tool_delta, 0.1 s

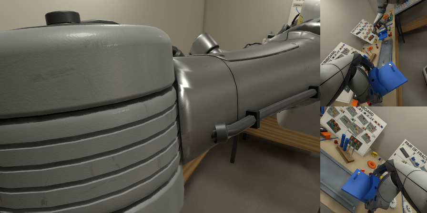R 63 407 943, -1 100 -2, -89 0 46, 73, tips 11 6 134, 26 95 135, 8 96 135, -11 47 60. L -108 349 542, 0 100 -1, 6 -1 -100, 73, tips 11 -5 134, 26 -95 135, 7 -95 135, -11 -47 60. Base. Camera 533, 0 45 89, 100 0 0

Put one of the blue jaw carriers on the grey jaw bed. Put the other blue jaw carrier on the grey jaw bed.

R526506534499499509485t504544492i498478498m498477496r500499500 L500500500500500500485t505456491i497522499m499523496r500500500 B500500500
